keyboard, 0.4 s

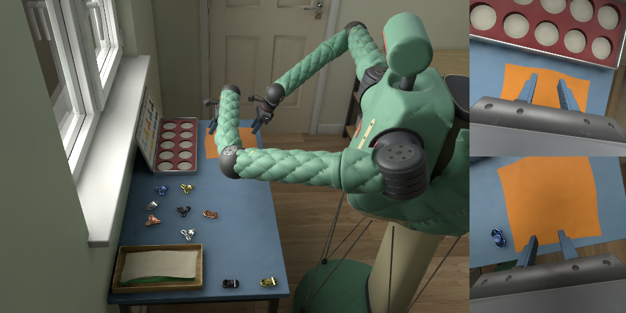R 117 1129 1621, -42 91 -2, -5 0 100, 40. L -84 1128 1612, -42 91 -2, -5 0 100, 40. Base. Camera 1217, 1 63 78, 100 -2 0

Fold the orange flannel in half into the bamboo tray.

R> d2 f1 w9 L> d2 f1 w8
